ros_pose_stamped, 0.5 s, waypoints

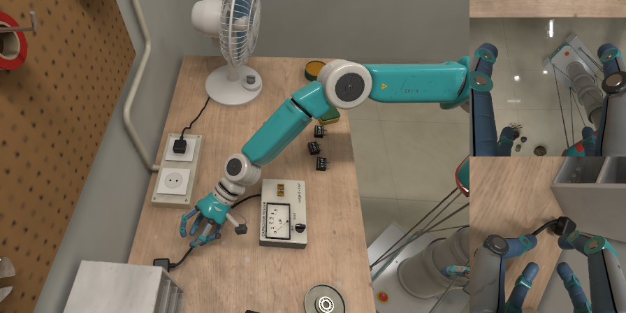R 693 -526 62, 81 4 -58, 44 -70 57, 36, tips 0 -25 123, 24 0 123, 0 24 123, -24 0 123. L 416 -49 258, 0 0 -100, 0 -100 0, 126, tips 0 73 123, 73 0 123, 0 -73 123, -73 0 123. Camera 753 -241 814, -32 -45 -83, -77 64 -4
right_pose: {position: {x: 0.6926, y: -0.5261, z: 0.0623}, orientation: {x: 0.816, y: 0.354, z: 0.428, w: 0.161}}
right_gripper: {position: 0.0357}
right_thumb: {thumb_x: 0.0000, thumb_y: -0.0249, thumb_z: 0.1231}
right_index: {index_x: 0.0242, index_y: 0.0000, index_z: 0.1230}
right_middle: {middle_x: 0.0000, middle_y: 0.0242, middle_z: 0.1230}
right_ring: {ring_x: -0.0242, ring_y: 0.0000, ring_z: 0.1231}
left_pose: {position: {x: 0.4162, y: -0.0492, z: 0.2582}, orientation: {x: -1.000, y: -0.001, z: 0.001, w: 0.000}}
left_gripper: {position: 0.1261}
left_thumb: {thumb_x: 0.0000, thumb_y: 0.0727, thumb_z: 0.1231}
left_index: {index_x: 0.0728, index_y: 0.0000, index_z: 0.1231}
left_middle: {middle_x: 0.0000, middle_y: -0.0728, middle_z: 0.1231}
left_ring: {ring_x: -0.0728, ring_y: 0.0000, ring_z: 0.1231}

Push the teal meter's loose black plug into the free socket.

right_pose: {position: {x: 0.7094, y: -0.5224, z: 0.0309}, orientation: {x: 0.816, y: 0.353, z: 0.428, w: 0.161}}
right_gripper: {position: 0.0343}
right_thumb: {thumb_x: 0.0000, thumb_y: -0.0241, thumb_z: 0.1238}
right_index: {index_x: 0.0240, index_y: 0.0000, index_z: 0.1234}
right_middle: {middle_x: 0.0000, middle_y: 0.0240, middle_z: 0.1235}
right_ring: {ring_x: -0.0237, ring_y: 0.0000, ring_z: 0.1235}
left_pose: {position: {x: 0.4164, y: -0.0490, z: 0.2579}, orientation: {x: -1.000, y: 0.000, z: 0.000, w: 0.000}}
